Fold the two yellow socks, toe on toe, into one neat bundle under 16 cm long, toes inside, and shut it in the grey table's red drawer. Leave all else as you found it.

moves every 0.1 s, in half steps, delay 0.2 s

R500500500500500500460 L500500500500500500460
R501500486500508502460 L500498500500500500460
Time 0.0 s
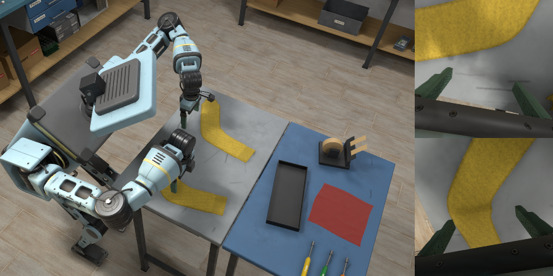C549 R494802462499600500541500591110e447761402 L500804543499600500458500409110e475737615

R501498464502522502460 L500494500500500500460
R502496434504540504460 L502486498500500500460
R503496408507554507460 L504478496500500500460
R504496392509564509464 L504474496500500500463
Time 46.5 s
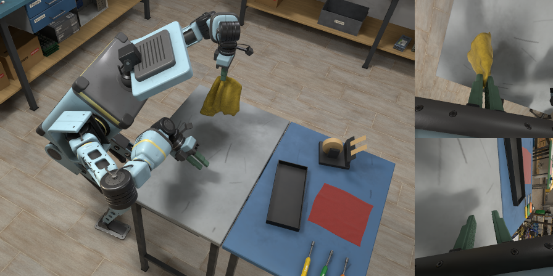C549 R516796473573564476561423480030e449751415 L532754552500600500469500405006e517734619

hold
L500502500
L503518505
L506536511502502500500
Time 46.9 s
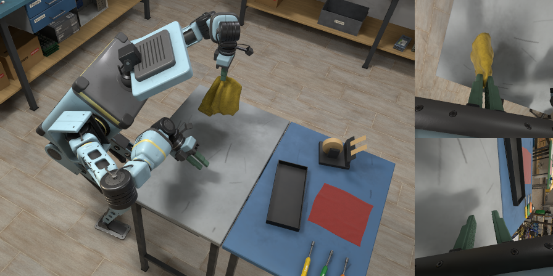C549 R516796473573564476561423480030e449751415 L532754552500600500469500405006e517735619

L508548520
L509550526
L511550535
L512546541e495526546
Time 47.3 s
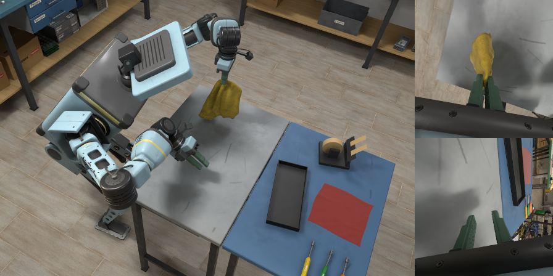C549 R516796473573564476561424480030e449751415 L534763556500600500468500405006e518740624

L514546544e490524549
L514544544
L514544542
L514542542500498498500
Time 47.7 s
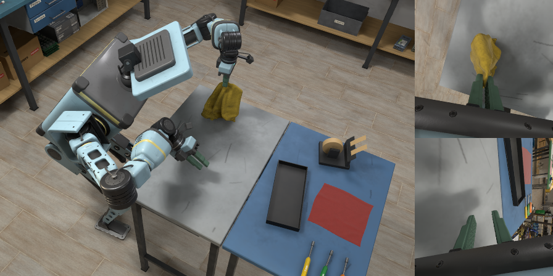C549 R516796473573564476561424480030e449751415 L536773565500600500468500405006e516746634

L515540540
L513538537
L511536535
L510530531
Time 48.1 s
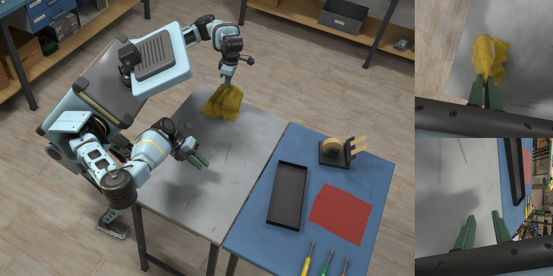C549 R516796473573564476561423480030e449751415 L539782573501600500469500405006e514752642

L507518518
hold
hold
hold
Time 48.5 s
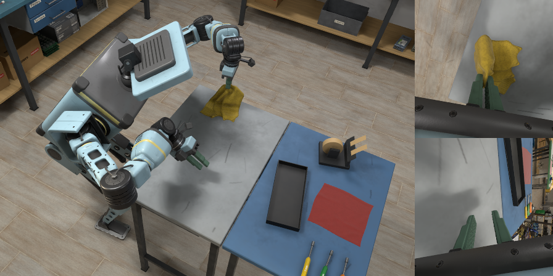C549 R516796473573564476561423480030e449751415 L541786577500600500469500405006e513755645

hold
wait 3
L493480486500498500500
L483458472500494500500
L478440459500490500500e509460465
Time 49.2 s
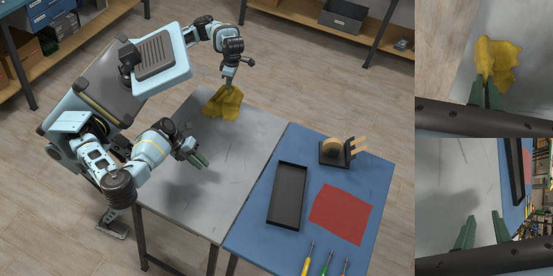C549 R516796473573564476561423480030e449751415 L540785576500600500469500405006e513754644

L474432454500488502500e509452457
L473428452500488502500
L471430451500486500500
L462438454500470500500
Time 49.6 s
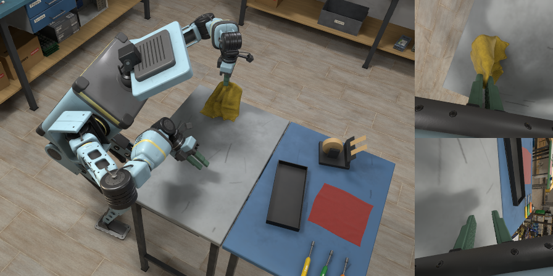C549 R516796473573564476561423480030e449751415 L536773568500600500476500403006e515745635

L456446457500454500500
L450458462500442500500e487452471
L449466468500434502500e484454478
L451472472500430502500e483460482
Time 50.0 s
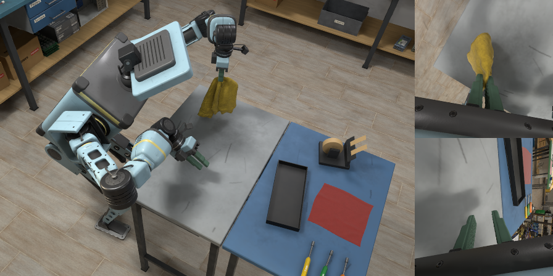C549 R516796473573564476561423480030e449751415 L527760558500600500502500400006e514735627

L454480473500430500500e483464484
L458488475500432500500
L463496479500432500500e494486487
L469502480498432500500e500494488
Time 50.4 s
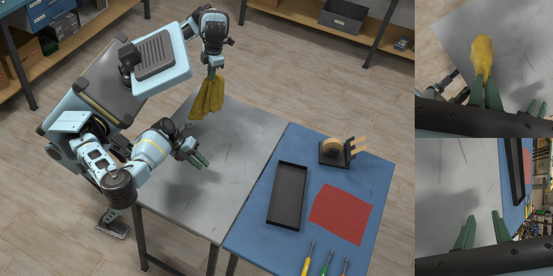C549 R516796473573564476561424480030e449751415 L517754552500600501551501414006e511727623

L473510480500432502500e507504487
L485522481500440502500e509506487
L503536482500452502500
L523544484500470500500
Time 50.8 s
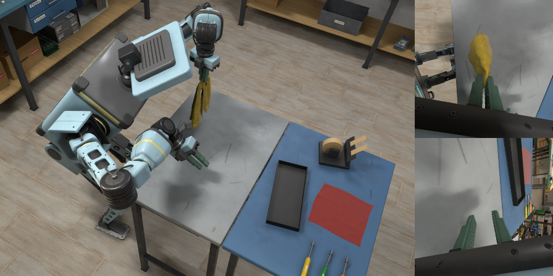C549 R516796473573564476561423480030e449751415 L511756548500600501586501449006e512727620

L538552485500486502500
L548554483
L554556482502498502500
L555556480502500502500
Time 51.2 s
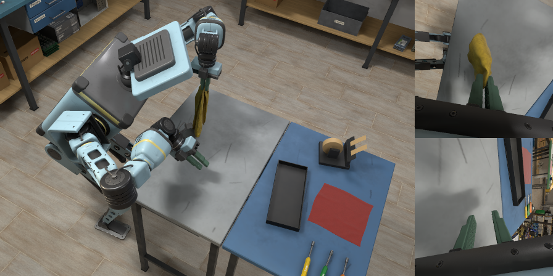C549 R516796473573564476561424480030e449751415 L518767544499600500594502466006e515732618

L555556478501500504500e518528479
L557556481501500504500e517526477
L557556481501500504500e517528475
L555554480503500507500
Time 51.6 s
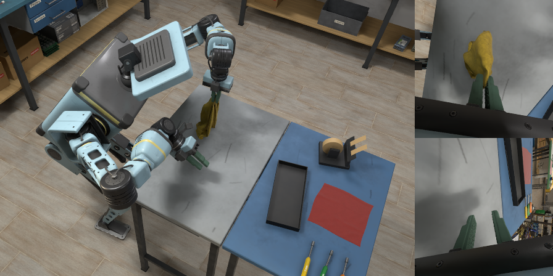C549 R516796473573564476561424480030e449751415 L528778540496600502594505466006e520738614

L555554480504500511500e514524462
L555554480504500513500e512524458
L555552480504500513500
L553552482504500511500
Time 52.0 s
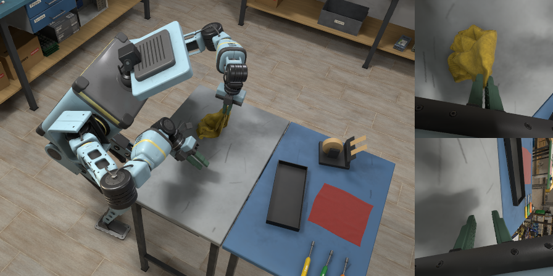C549 R516796473573564476561424480030e449751415 L540790536489599504594512467006e523744606

L550550483504500511500
L544546484504500509500
L538542485502500509500
L533536488503500507500
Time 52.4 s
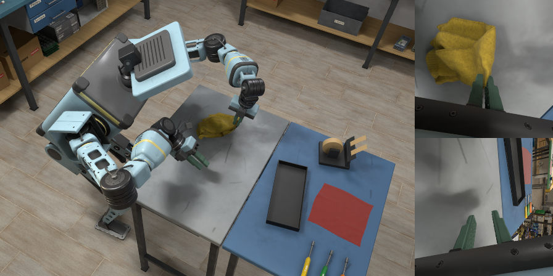C549 R516796473573564476561423480030e449751415 L552802532479597508592522467006e525752595

L529530489501500504500
L518518493
hold
hold
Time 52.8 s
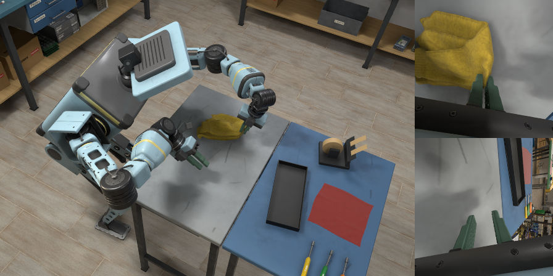C549 R516796473573564476561424480030e449751415 L558808530475596509591526467006e525757587

hold
hold
L507500497500500500540
L515498495
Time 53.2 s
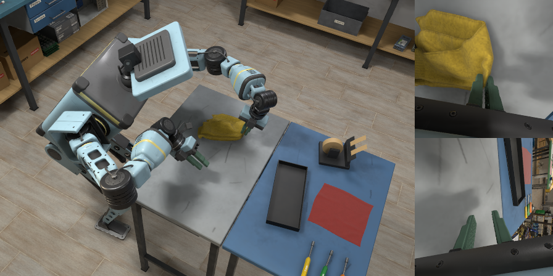C549 R516796473573564476561423480030e449751415 L558808530475597509591526467006e525757587

L522494492
L522486492
L516470493
L505450497
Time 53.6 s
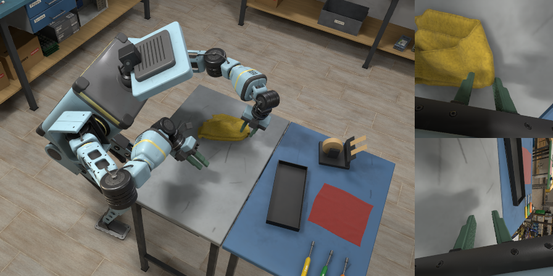C549 R516796473573564476561424480030e449751415 L562807528475597509591526467046e524758581

L484432499499498496500
L467430502499498494500
L450456504498498491500
L440492504496496489500e503470576
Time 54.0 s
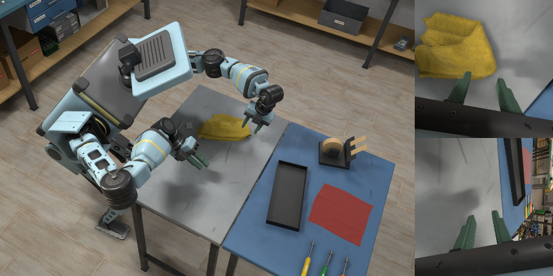C549 R516796473573564476561423480030e449751415 L560794528478597508592524468046e523751583

L433508507496496489500e504482574
L421512509496496487500e501486569
L411516507495496485500e497486565
L405518508495494485500e493482556
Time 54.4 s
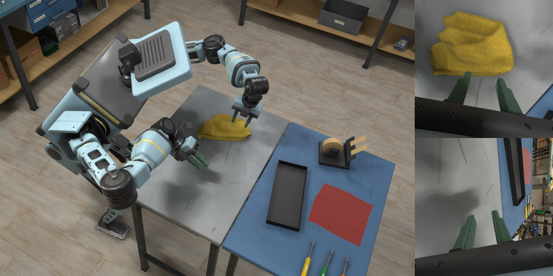C549 R516796473573564476561424480030e449751415 L545794529487599505594514470046e524746598

L405518508495494485500
L419516508496496487500
L440510504498498491500
L467506502
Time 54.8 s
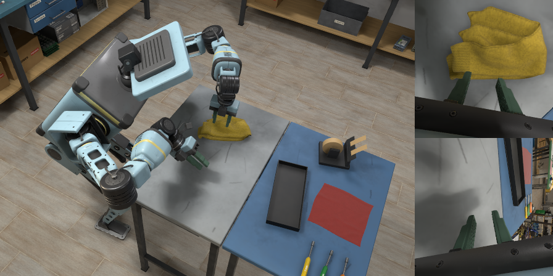C549 R516796473573564476561423480030e449751415 L525797531498600501596502473046e522743608

hold
hold
L500500500500500500500
hold
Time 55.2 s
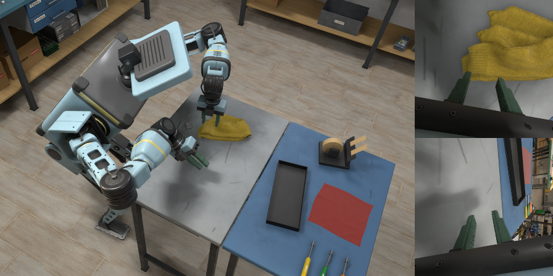C549 R516796473573564476561423480030e449751415 L521798531500600501596500473046e522742608

L500502500
L500520498
L501542496498500500500
L501556496
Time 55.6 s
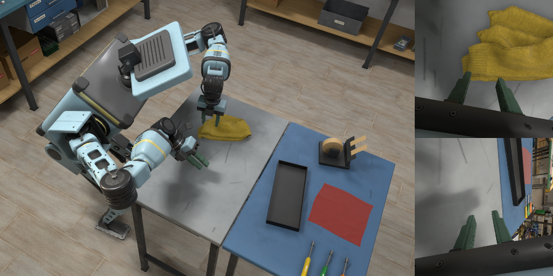C549 R516796473573564476561423480030e449751415 L521799531500600501596500473046e522743608

L501558496e509524496
L500548498e505514495
L498534498
L498518500
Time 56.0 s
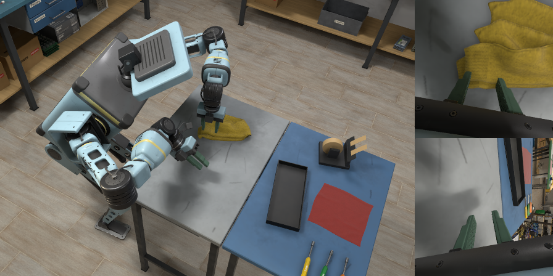C549 R516796473573564476561423480030e449751415 L521810530500600500596500473046e524747607

hold
hold
L504506499500500500460
L509506498500500500490
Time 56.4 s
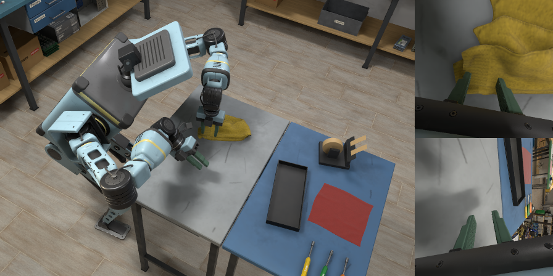C549 R516796473573564476561423480030e449751415 L521813530500600500596500473046e524748607

L511506496500500500490
L511506496500500500490
L511506498500500500490
L511506498500500500490
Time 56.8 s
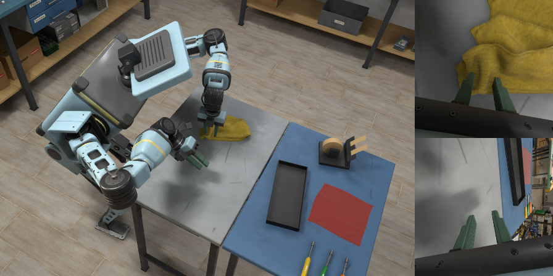C549 R516796473573564476561423480030e449751415 L523813530500600500596500473023e524748607

L511506498500500500490
L511506498500500500491
L509506498498500500493
L508506500498500498495
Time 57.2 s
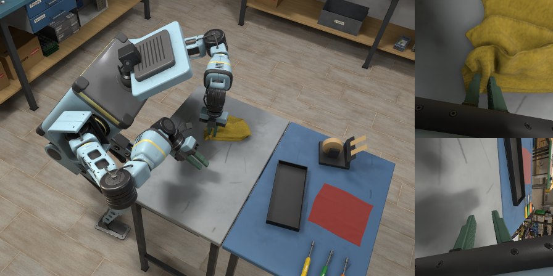C549 R516796473573564476561423480030e449751415 L524813529500600500596500473009e524749606

L506506501500500498500
hold
hold
hold
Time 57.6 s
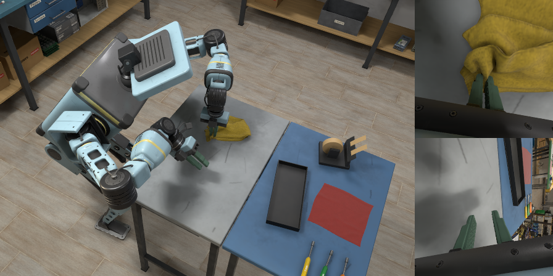C549 R516796473573564476561423480030e449751415 L525813529500600500596500473006e524749606

hold
R502500523507500507500 L510484500
R502500549515500517500 L520462502
R502498574522500525500 L527444505
R501498590526498532500 L533438507500500502500
R499498598528496534500e548490546 L543438509501502504500
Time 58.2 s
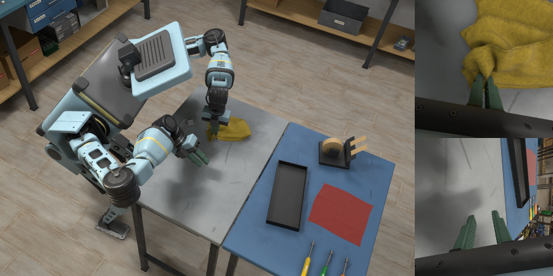C549 R516796480567572481567430475030e455750419 L528808529500600500596500473006e524747607

R501496598528496532500 L555444511501504504500
R501494598528496532500 L564450515501504506500
R499496598528494532500 L570454516503506507500
R504498593525494529500 L572458516503506507500e498492477
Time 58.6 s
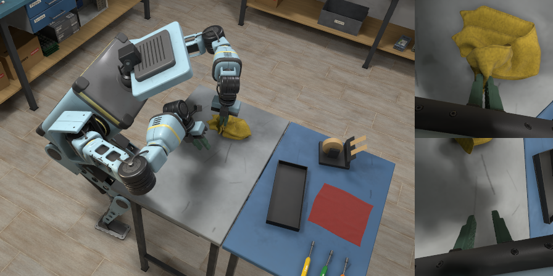C549 R516795504545589501583459464030e466749430 L540793532497600500596503471006e523744607

R509504587521494527500 L570460516503506507500e498490469
R514510582518492524500 L562464516503504507500e498494467
R517516577512494521500 L549474512503504505500e498498469
R521520571509494518500 L527486505e498496481
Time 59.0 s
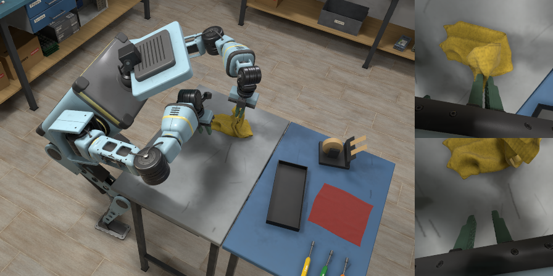C549 R517795521527595516591481462030e475753442 L554786535492600502594509468006e522743600

R522520565507494516500
R519518557507496514500
R516514544504498511500 L500500500
R509510524503498507500
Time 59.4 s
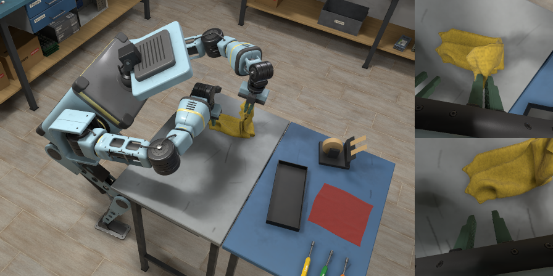C549 R522799537511597524594497466030e482757455 L559783536490599503594510467006e522742598

hold
R500500500
hold
hold
